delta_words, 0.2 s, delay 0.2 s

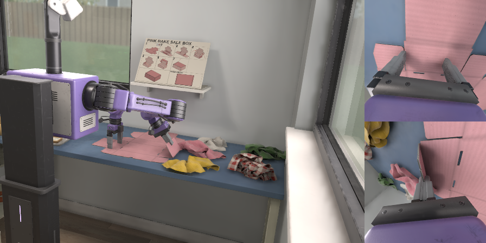R -26 562 1663, 58 81 9, -80 55 23, 2. L -345 614 1735, 0 100 0, 34 0 94, 94. Base. Camera 629, 2 25 97, 100 -7 0

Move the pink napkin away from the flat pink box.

R left 11 down 7 away 6 tipnear 2 ccw 1 tipright 6 close 2 L right 1 down 16 ccw 1 B500500500
